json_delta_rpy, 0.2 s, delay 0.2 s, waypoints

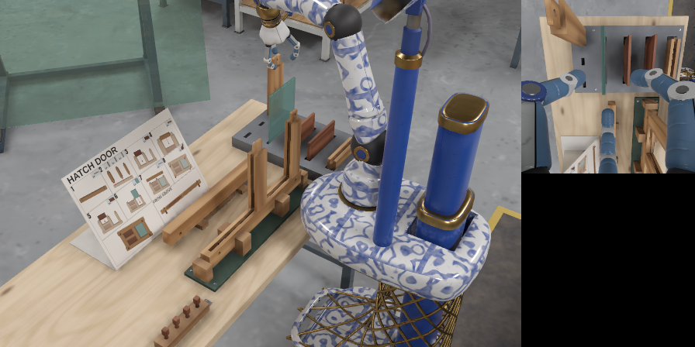R 502 -217 311, -2 -33 -94, -85 51 -16, 60, tips 0 -38 147, 33 19 146, -33 19 147. Base. Camera -423 1317 1286, 42 -65 -63, -84 -54 0

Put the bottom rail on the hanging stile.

{"arm": {"position": {"x": 37.6, "y": -45.3, "z": -3.5}, "rotation": {"roll": 0.6, "pitch": -0.9, "yaw": -0.1}, "thumb": {"thumb_x": 0.0, "thumb_y": 0.5, "thumb_z": 0.0}, "index": {"index_x": 0.2, "index_y": 0.0, "index_z": 0.0}, "middle": {"middle_x": -0.2, "middle_y": 0.0, "middle_z": 0.0}}, "base": {"forward": 0.3, "left": 0.2, "turn_left": 0.0}}
